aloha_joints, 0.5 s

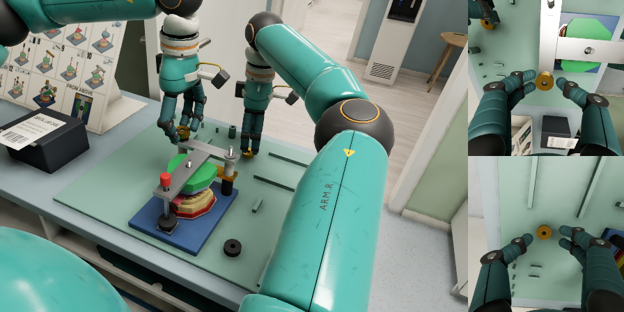R joints 129 33 -81 53 103 -98 -146, 615 -38 57, -3 -3 -100, -97 -25 4, 41, tips 0 -30 146, 12 29 147, -12 28 147. L joints 134 52 -71 98 -69 101 -101, 467 52 136, 4 1 -100, -100 -2 -4, 32, tips 0 25 145, 12 -24 146, -12 -24 147. Torso joints 373. Base. Camera 24 -224 467, 75 29 -60, 41 -91 8
[2.338, 0.914, -1.243, 1.703, -1.205, 1.757, -1.761, 0.25, 0.000, 0.025, 0.145, 0.012, -0.024, 0.146, -0.012, -0.024, 0.147, 2.248, 0.585, -1.411, 0.930, 1.801, -1.713, -2.554, 0.33, 0.000, -0.030, 0.146, 0.012, 0.029, 0.147, -0.012, 0.028, 0.147, 0.373, 0.000, 0.000, 0.000]

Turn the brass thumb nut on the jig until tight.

[2.448, 0.911, -1.402, 1.659, -1.119, 1.699, -0.710, 0.25, 0.000, 0.025, 0.145, 0.012, -0.025, 0.146, -0.012, -0.023, 0.146, 2.251, 0.586, -1.411, 0.931, 1.802, -1.715, -2.554, 0.33, 0.000, -0.029, 0.146, 0.012, 0.029, 0.147, -0.012, 0.028, 0.146, 0.372, 0.000, 0.000, 0.000]
